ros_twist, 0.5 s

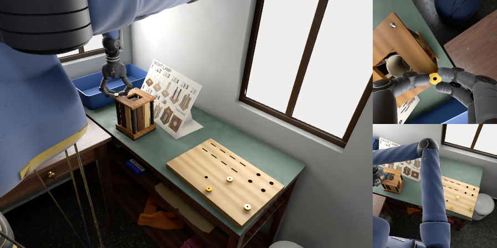R 626 245 960, -1 0 -100, -67 74 1, 12, tips 0 -21 158, 15 14 159, -15 13 159. Camera -178 -670 1611, 70 44 -56, 56 -83 5

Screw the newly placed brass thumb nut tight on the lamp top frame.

twist: {linear: {x: 0.000, y: -0.002, z: -0.002}, angular: {x: 0.00, y: 0.00, z: 0.12}}
gripper: {position: 0.018}
thumb: {thumb_x: 0.000, thumb_y: -0.034, thumb_z: 0.014}
index: {index_x: 0.000, index_y: 0.027, index_z: 0.011}
middle: {middle_x: 0.000, middle_y: 0.030, middle_z: 0.013}
